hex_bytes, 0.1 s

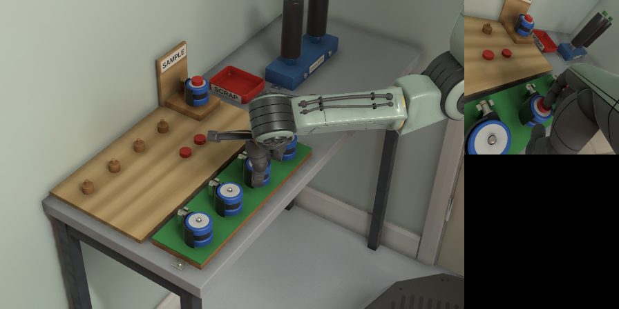R 51 1005 1147, -2 100 2, 9 -2 100, 19, tips 22 29 129, 24 81 125, 8 52 89, -13 48 80. Base. Camera 1071, 0 64 77, 100 0 0

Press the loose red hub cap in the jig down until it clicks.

7F680580F800800800D118008008007F680580D800800800800800800800800800
